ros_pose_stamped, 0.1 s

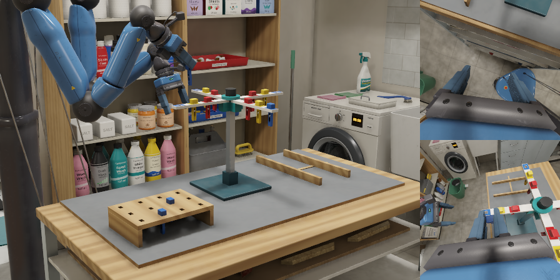R 513 -40 393, 52 54 -66, 72 -70 0, 19. L 422 196 197, 36 -16 -92, -60 -80 -9, 84. Base. Camera 843 -1802 612, -14 96 -26, 99 15 0
right_pose: {position: {x: 0.5134, y: -0.0404, z: 0.3933}, orientation: {x: -0.839, y: -0.355, z: -0.379, w: 0.162}}
right_gripper: {position: 0.0189}
left_pose: {position: {x: 0.4219, y: 0.1963, z: 0.1968}, orientation: {x: 0.927, y: -0.318, z: 0.199, w: 0.018}}
left_gripper: {position: 0.0844}
base: {forward: 0.0000, left: 0.0000, turn_left: 0.000}

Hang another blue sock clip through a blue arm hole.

right_pose: {position: {x: 0.5269, y: 0.0003, z: 0.3895}, orientation: {x: -0.855, y: -0.344, z: -0.360, w: 0.145}}
right_gripper: {position: 0.0089}
left_pose: {position: {x: 0.4218, y: 0.1963, z: 0.1968}, orientation: {x: 0.927, y: -0.318, z: 0.199, w: 0.019}}
base: {forward: 0.0000, left: 0.0003, turn_left: 0.000}
